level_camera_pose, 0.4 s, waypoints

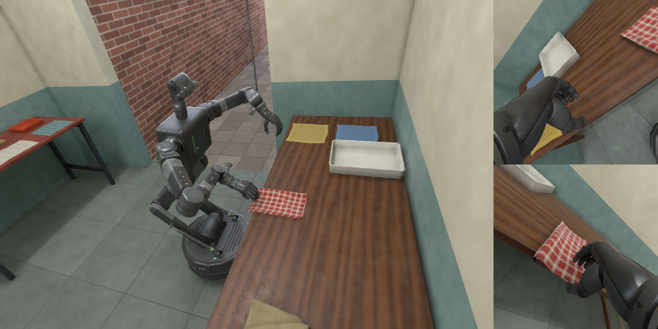R -103 952 1041, 34 93 -11, 88 -36 -32, 46, tips 15 16 124, 21 77 126, 4 77 126, -13 77 122, -28 80 109. L 46 783 1384, -6 100 6, -91 -8 40, 43, tips 15 -18 124, 21 -76 126, 4 -76 126, -13 -76 122, -28 -78 109. Base. Camera 986, -8 58 81, 99 13 0
R474738510534593489588464468046t500500500i500500500m500500500r500500500l500500500 L511696596494600506409492540043t500500500i500500500m500500500r500500500l500500500 B500500500

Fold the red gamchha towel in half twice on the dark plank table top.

R473743511571567477563426479046i500499500m500501500r500501500l500499500 Li500501500m500501500l500501500
